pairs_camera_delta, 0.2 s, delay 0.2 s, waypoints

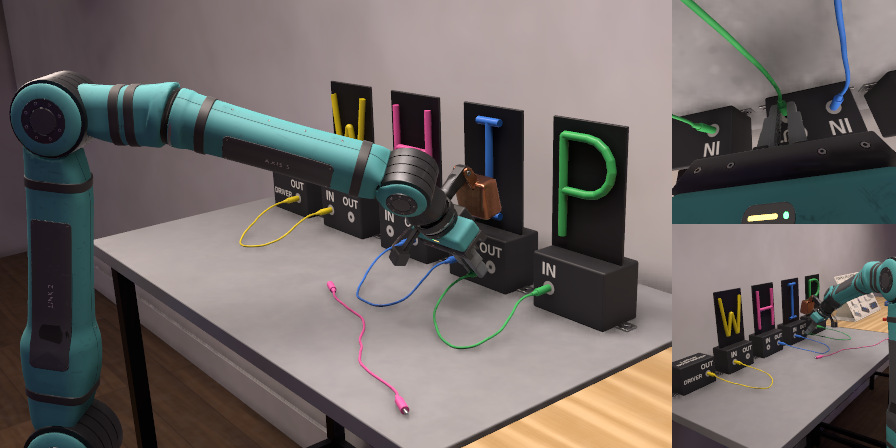R 232 72 1465, 55 60 57, -58 -21 79, 11. Camera 579, -6 -95 -30

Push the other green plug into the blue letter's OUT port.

position x=+11 y=-4 z=+7 rotation rx=+0.1 ry=+0.1 rz=-0.2 grip=-11
